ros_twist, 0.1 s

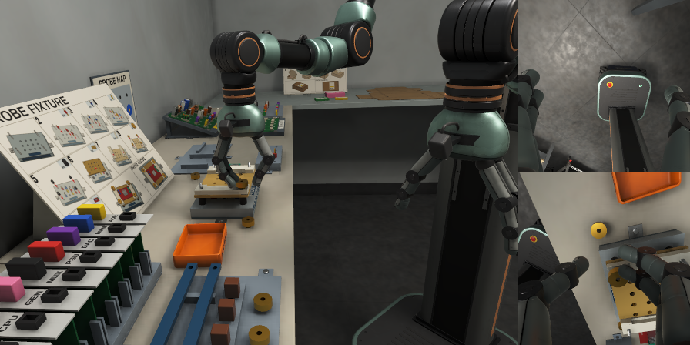R 575 -173 97, 0 0 -100, 61 -79 0, 30, tips 0 -24 145, 12 23 147, -12 23 146. L 484 183 114, 0 0 -100, 0 -100 0, 126, tips 0 75 145, 12 -74 147, -12 -74 147. Base. Camera 941 367 348, -56 -75 -35, -79 61 -5

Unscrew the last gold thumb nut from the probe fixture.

right_twist: {linear: {x: -0.016, y: -0.034, z: 0.017}, angular: {x: 0.03, y: 0.03, z: -2.03}}
right_gripper: {position: 0.030}
right_thumb: {thumb_x: 0.000, thumb_y: 0.000, thumb_z: 0.000}
right_index: {index_x: 0.000, index_y: 0.000, index_z: 0.000}
right_middle: {middle_x: 0.000, middle_y: 0.000, middle_z: 0.000}
left_twist: {linear: {x: 0.000, y: 0.000, z: 0.000}, angular: {x: 0.00, y: 0.00, z: 0.00}}
left_gripper: {position: 0.126}
left_thumb: {thumb_x: 0.000, thumb_y: 0.000, thumb_z: 0.000}
left_index: {index_x: 0.000, index_y: 0.000, index_z: 0.000}
left_middle: {middle_x: 0.000, middle_y: 0.000, middle_z: 0.000}
cmd_vel: {linear: {x: 0.000, y: 0.000}, angular: {z: 0.00}}
